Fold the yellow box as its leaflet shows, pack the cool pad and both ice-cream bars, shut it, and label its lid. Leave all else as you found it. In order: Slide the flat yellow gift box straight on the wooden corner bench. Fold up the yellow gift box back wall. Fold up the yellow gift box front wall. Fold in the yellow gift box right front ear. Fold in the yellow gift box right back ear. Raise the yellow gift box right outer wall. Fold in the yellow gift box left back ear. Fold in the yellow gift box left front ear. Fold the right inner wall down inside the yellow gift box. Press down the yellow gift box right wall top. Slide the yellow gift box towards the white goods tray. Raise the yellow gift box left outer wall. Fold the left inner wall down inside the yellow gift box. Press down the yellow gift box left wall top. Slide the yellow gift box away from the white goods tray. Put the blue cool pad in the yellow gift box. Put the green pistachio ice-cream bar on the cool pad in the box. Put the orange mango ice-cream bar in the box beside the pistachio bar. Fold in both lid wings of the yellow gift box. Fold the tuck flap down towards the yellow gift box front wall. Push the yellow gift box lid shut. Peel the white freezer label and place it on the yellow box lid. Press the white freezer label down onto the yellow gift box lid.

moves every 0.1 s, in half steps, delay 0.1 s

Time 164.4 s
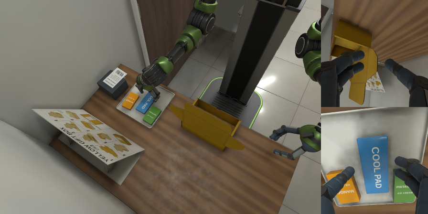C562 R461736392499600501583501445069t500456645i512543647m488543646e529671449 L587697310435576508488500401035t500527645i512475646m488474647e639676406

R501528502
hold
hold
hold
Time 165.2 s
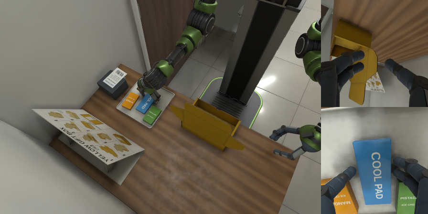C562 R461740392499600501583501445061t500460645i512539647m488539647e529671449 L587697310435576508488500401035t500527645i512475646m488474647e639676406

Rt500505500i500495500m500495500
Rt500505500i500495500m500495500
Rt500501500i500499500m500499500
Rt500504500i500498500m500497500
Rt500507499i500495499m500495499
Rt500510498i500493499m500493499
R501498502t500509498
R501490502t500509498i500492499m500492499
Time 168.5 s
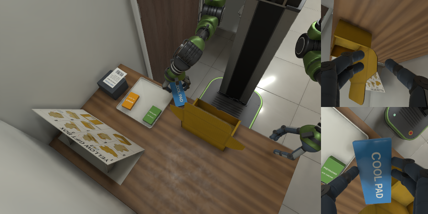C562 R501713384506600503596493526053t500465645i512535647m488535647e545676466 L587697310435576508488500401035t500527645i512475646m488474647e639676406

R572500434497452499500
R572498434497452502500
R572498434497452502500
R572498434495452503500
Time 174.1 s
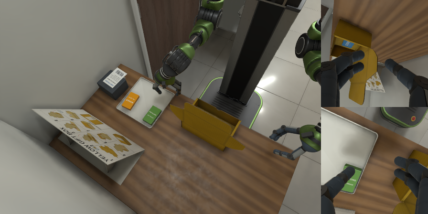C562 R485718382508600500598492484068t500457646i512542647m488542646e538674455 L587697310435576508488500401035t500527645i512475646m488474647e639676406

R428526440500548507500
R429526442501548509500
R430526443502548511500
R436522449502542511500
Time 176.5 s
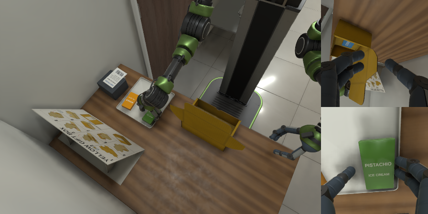C562 R462739368500600500583500444068t500457646i512544646m488543646e521661429 L587697310435575508488500401035t500527645i512475646m488474647e639676406

hold
hold
Rt500504500i500495500m500496500
Rt500505500m500495500
Rm500495500
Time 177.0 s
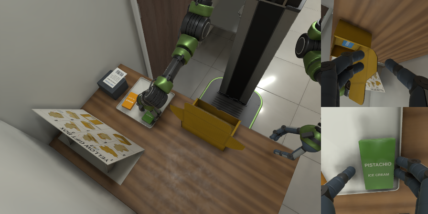C562 R462739368501600500583499444066t500459646i512544646m488540646e521661429 L587697310435575508488500401035t500527645i512475646m488474647e639676406

Rt500505500i500494501m500495500
Rt500505500m500495500
Rt500505500m500495500
Rt500505500i500499500m500495500
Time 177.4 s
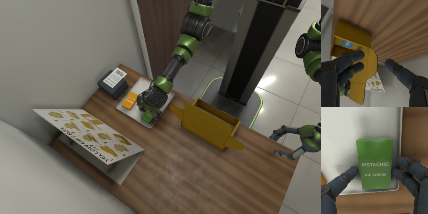C562 R462739368501600500583499444057t500465646i512544646m488535647e521661429 L587697310435575508488500401035t500527645i512475646m488474647e639676406

Rt500502499i500498500m500499500
Rt500505498i500495500m500496499
R501504504t500508498i500491500m500493499
Rm500492499
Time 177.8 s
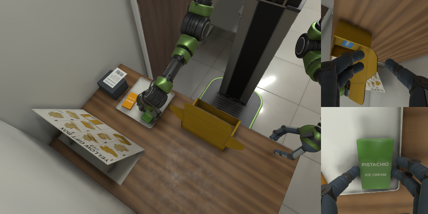C562 R462739368501600500583499444055t500467645i512544646m488535647e521661429 L587697310435575508488500401035t500527645i512475646m488474647e639676406

R501498504t500507499i500491500m500491499
R502486503t500508499i500495500m500489499
R502468503i500496500
R501450502
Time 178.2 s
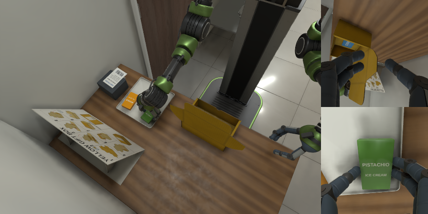C562 R462739368500600500583500444051t500468645i512537646m488535647e521662430 L587697310435576508488500401035t500527645i512475646m488474647e639676406

R501442502
R501446502
R501462502
hold
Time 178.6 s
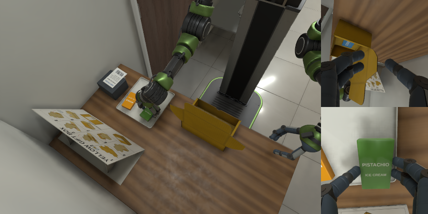C562 R462730368500600500583500444051t500468645i512537646m488535647e522663432 L587697310435575508488500401035t500527645i512475646m488474647e639676406

hold
hold
hold
R518474512498500501500
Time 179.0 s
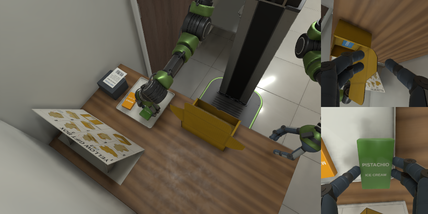C562 R462729368500600500583500444051t500468645i512537646m488535647e522663432 L587697310435576508488500401035t500527645i512475646m488474647e639676406

R536452524497498502500
R560432539494496502500
R577424549494496502500
R597436560494496502500
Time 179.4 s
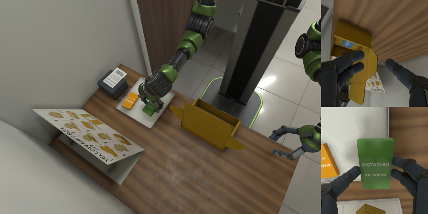C562 R470720373499600497583500445051t500468645i512537646m488535647e529668440 L587697310435576508488500401035t500527645i512475646m488474647e639676406

R609456568494496502500
R617474566494496502500
R620484552493496500500
R619490511493496500500
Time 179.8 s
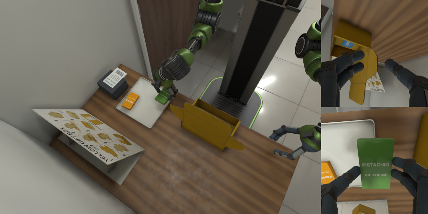C562 R488714383497600493585499447051t500468645i512537646m488535647e540674455 L587697310435575508488500401035t500527645i512475646m488474647e639676406

R617494469494496499500
R616498436494494499500
R614500418494494499500
R615500412492494498500
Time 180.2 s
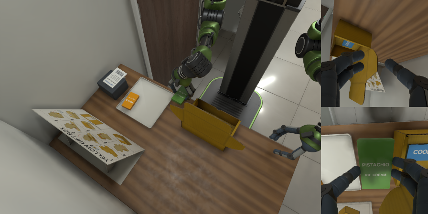C562 R507713376497599490586497449051t500468645i512537646m488535647e544674455 L587697310435576508488500401035t500527645i512475646m488474647e639676405

R615500412492496498500
R615500412492496498500
R613500414493496497500
R611502415495496496500
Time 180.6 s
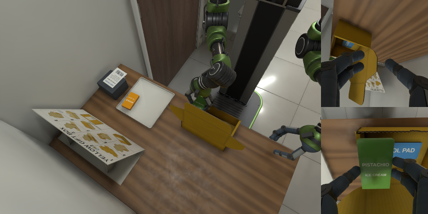C562 R526714361497599486587495452051t500468645i512537646m488535647e547672445 L587697310435576508488500401035t500527645i512475646m488474647e639676406

R604506418
R581522428502502496500
R558540439509508496500
R532556459515512497500
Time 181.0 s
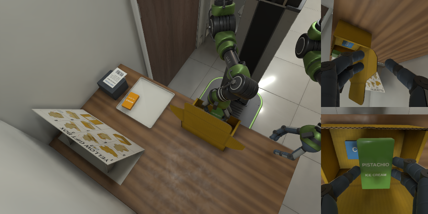C562 R541717348499599487587494451051t500468645i512537646m488535647e551667433 L587697309435576508488500401035t500527645i512475646m488474647e639676406

R516564474518512498500
R505570489516512499500
R501570497513510498500
R498564501511508498500
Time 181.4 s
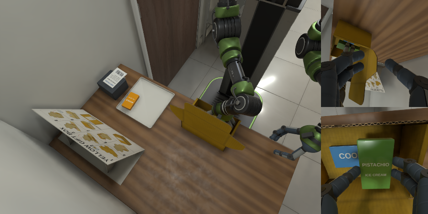C562 R543729344499600497583499445051t500468645i512537646m488535647e552661422 L587697309435576508488500401035t500527645i512475646m488474647e639676406

R499552503507506500500
R499538503
R499526503t500506499i500498499m500492498
R499514503t500502500i500499500m500497500
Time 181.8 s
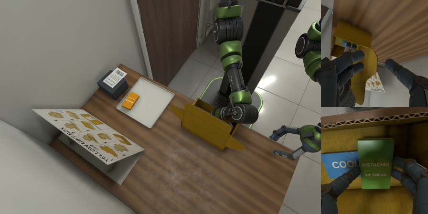C562 R543737344499600500582501443051t500468645i512537646m488535647e552658417 L587697309435575508488500401035t500527645i512475646m488474647e639676406

Rt500499500i500501500m500501500
Rt500498500i500503500m500503500
Rt500497500i500504500m500504500
hold
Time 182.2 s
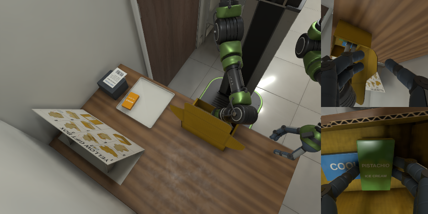C562 R543737344499600500582501443056t500466645i512540646m488537647e552658417 L587697310435575508488500401035t500527645i512475646m488474647e639676406

Rt500496500i500500501m500501500
Rt500496500i500497500
Ri500497500
hold
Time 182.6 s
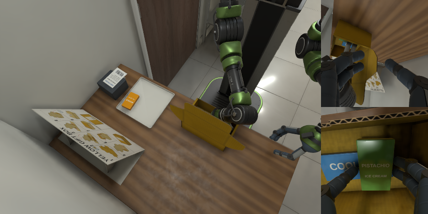C562 R543737344499600500582501443060t500461645i512539646m488539647e552658417 L587697310435575508488500401035t500527645i512475646m488474647e639676406

hold
R499492503
R499484503
R499466503497498499500
R499448503494496499500
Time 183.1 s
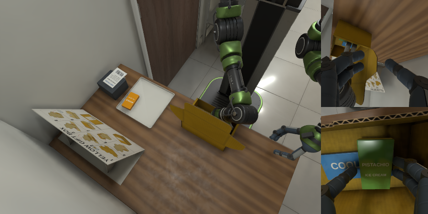C562 R543735344499600500582500443060t500461645i512539646m488539647e552659418 L587697309435575508488500401035t500527645i512475646m488474647e639676406

R501428504490492500500
R501414504483488500500
R500416507481488501500
R495428511484490501500
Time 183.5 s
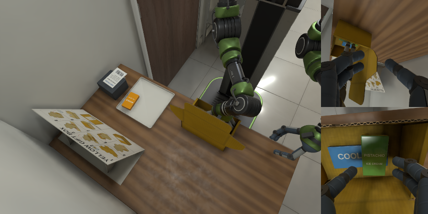C562 R543723344500600492585496447060t500461645i512538646m488539647e552664426 L587697310435575508488500401035t500527645i512475646m488474647e639676406

R478452525490492500500
R454472543
R427486567499498498500
R408490585502500499500
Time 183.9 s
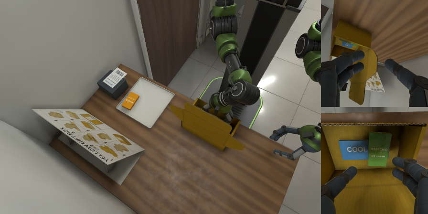C562 R537717349501599487587493451060t500461645i512538646m488539647e549668434 L587697309435575508488500401035t500527645i512475646m488474647e639676406

R397490597
R394490601502500499500
R394490601503500501500
R395492598504500499500
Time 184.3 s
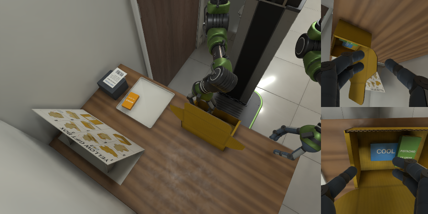C562 R520715365502599488587493451060t500461645i512538646m488539647e545673448 L587697310435575508488500401035t500527645i512475646m488474647e639676406

R392494590
R387498579504500499500t500496500i500503500m500503500
R377506562504500502500
R368514544504500502500t500498500i500502500m500501500
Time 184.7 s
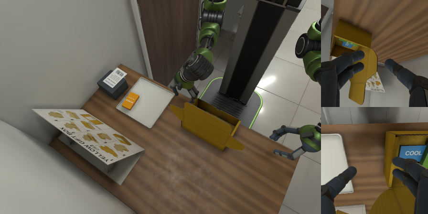C562 R501715378502600490587493451065t500458645i512540646m488540647e542674455 L587697310435575508488500401035t500527645i512475646m488474647e639676406

R363520533504500502500
R361522527504500502500t500499500i500501500m500501500
R362522524507498503500
R362522524
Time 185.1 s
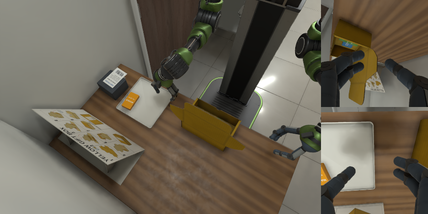C562 R478718383502600493587495451066t500457645i512541646m488541647e536673452 L587697310435575508488500401035t500527645i512475646m488474647e639676406

R359520523505500504500
R359520523505500504500
R359520523507500503500
R363522523507500503500
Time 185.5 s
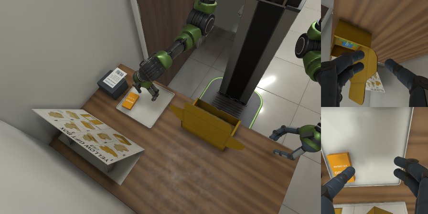C562 R455722387501600497587497451067t500457645i512541646m488541647e525669446 L587697310435575508488500401035t500527645i512475646m488474647e639676406

R378518520507500503500
R398516516
R435508511
hold
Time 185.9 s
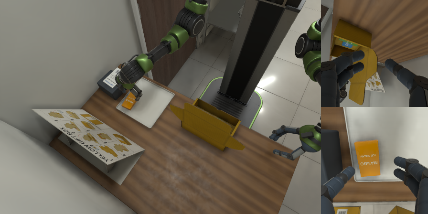C562 R436725389501600500587499451067t500457645i512541646m488541647e514664441 L587697310435576508488500401035t500527645i512475646m488474647e639676406

R491500504
hold
hold
hold
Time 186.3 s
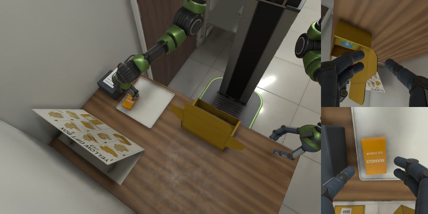C562 R435725390500600500587500451067t500457645i512541646m488541647e513664441 L587697310435576508488500401035t500527645i512475646m488474647e639676406

hold
hold
R502498499
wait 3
R501512502
R500528500
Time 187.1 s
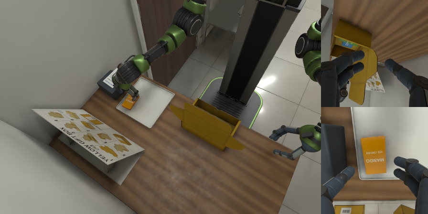C562 R435726389500600500587500451067t500457645i512541646m488541647e513663440 L587697310435576508488500401035t500527645i512475646m488474647e639676406

R502546499
R501554497501502502500
R502552499
R502544499
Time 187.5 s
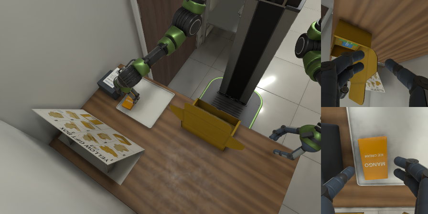C562 R435734389500600500587501450067t500457645i512541646m488541647e512662439 L587697310435576508488500401035t500527645i512475646m488474647e639676406

R505532497
R508522497
R508516497
R507512500
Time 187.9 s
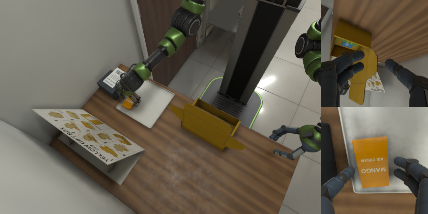C562 R436739388499600500587501450067t500457645i512541646m488541647e512661438 L587697310435576508488500401035t500527645i512475646m488474647e639676406

hold
hold
R503500501
Rt500504500i500496500m500496500
Rt500505500i500495500m500495500
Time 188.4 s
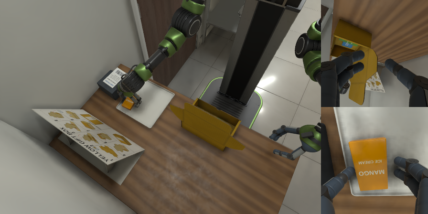C562 R436740388499600500587501450067t500457645i512541646m488541647e512661437 L587697310435576508488500401035t500527645i512475646m488474647e639676406

Rt500505500i500495500m500495500
Rt500505500i500495500m500495500
Rt500505500i500495500m500495500
Rt500505500i500495500m500495500
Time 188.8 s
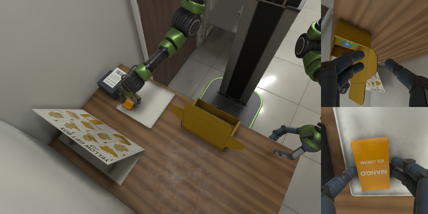C562 R436740388499600500587501450055t500463645i512535646m488535647e512661437 L587697310435576508488500401035t500527645i512475646m488474647e639676406

Rt500500501i500495500m500495500
Rt500502500i500499500m500499500
Rt500506499i500497500m500497499
Rt500510498i500496499m500495499
R501496502t500510498i500494499m500493499
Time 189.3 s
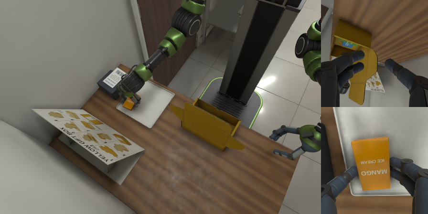C562 R436740388499600500587501450052t500465646i512533647m488534647e512661437 L587697310435576508488500401035t500527645i512475646m488474647e639676406

R501490502i500493499m500492499
R501482502
R501466502
R502450503
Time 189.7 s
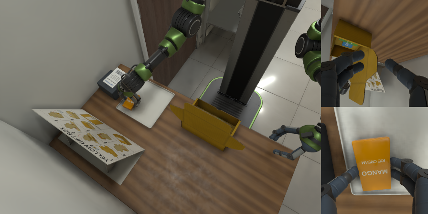C562 R436739388499600500587501450050t500466645i512533647m488533647e512662438 L587697310435576508488500401035t500527645i512475646m488474647e639676406

R501442502
R501446502
R503462501
hold
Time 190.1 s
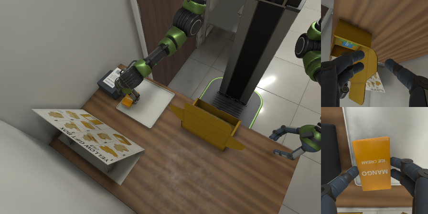C562 R436730388499600500587501450050t500466645i512533647m488533647e513663439 L587697310435576508488500401035t500527645i512475646m488474647e639676406

hold
hold
R501498502
hold
R514490500
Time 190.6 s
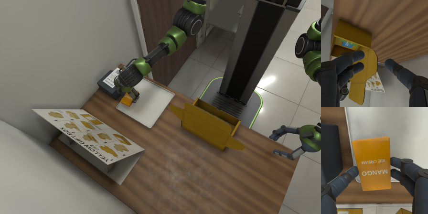C562 R436729388499600500587501450050t500466645i512533647m488533647e514663439 L587697310435576508488500401035t500527645i512475646m488474647e639676406

R537476497497500499500
R568458493
R594440489496498501500
R615436487496498501500
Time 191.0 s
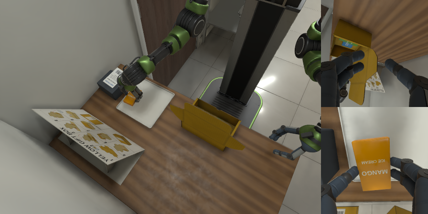C562 R445723387499600499587500450050t500466645i512533647m488533647e520666442 L587697310435576508488500401035t500527645i512475646m488474647e639676406

R625444485494498502500
R632458485494500502500
R637474484
R641484484496500501500
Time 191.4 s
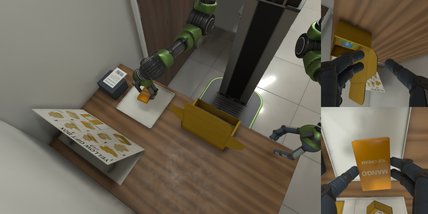C562 R466715384498600495587500451050t500466645i512533647m488533647e531671449 L587697310435576508488500401035t500527645i512475646m488474647e639676406

R643490483494500499500
R643492483494500499500
R640492482494500499500
R638492476496500501500
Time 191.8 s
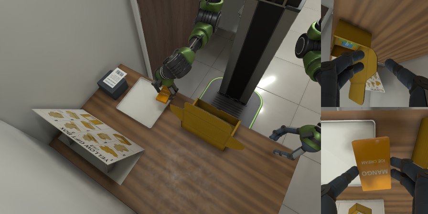C562 R489714381497600493587499451050t500466645i512533647m488533647e540674454 L587697310435576508488500401035t500527645i512475646m488474647e639676406

R633494465496500501500
R625496446494500499500
R616500429494500499500
R607502415
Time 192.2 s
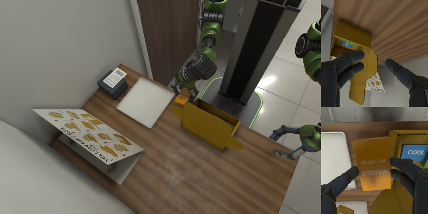C562 R511713373496599490587498451050t500466645i512533647m488533647e544674453 L587697310435576508488500401035t500527645i512475646m488474647e639676406

R601504410496500498500
R585516418501502497500
R562534431505506497500
R538552450509510496500
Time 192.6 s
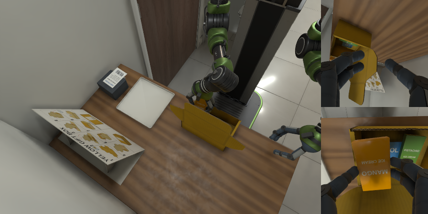C562 R525716359497599490586498450050t500466645i512533647m488533647e546671441 L587697309435576508488500401035t500527645i512475646m488474647e639676406

R520562469511510495500
R509568484511510495500
R502570496509510496500
R500566500508508497500
